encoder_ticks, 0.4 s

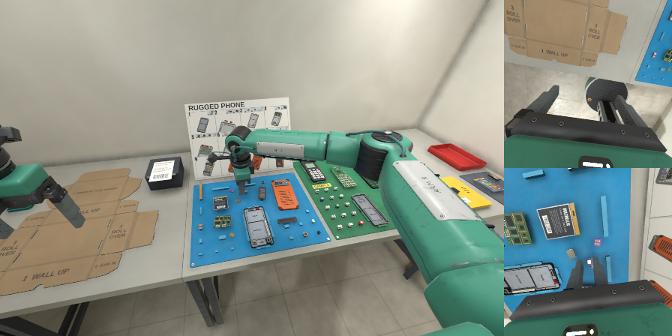R joints 87 22 -96 80 -91 82 -33, 664 -79 28, 0 1 -100, 100 2 0, 19. L joints 105 69 -82 125 -73 104 -122, 432 324 236, 0 0 -100, 0 -100 0, 110. Torso joints 600. Base. Camera 140 -15 549, 77 -15 -63, -19 -98 0
3040,2300,957,2957,1009,2984,1670,19,3239,2836,1111,3473,1216,3233,665,110,600,0,0,2048

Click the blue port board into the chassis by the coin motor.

3038,2297,956,2953,1005,2980,1674,19,3239,2836,1111,3473,1216,3233,665,110,600,0,0,2048
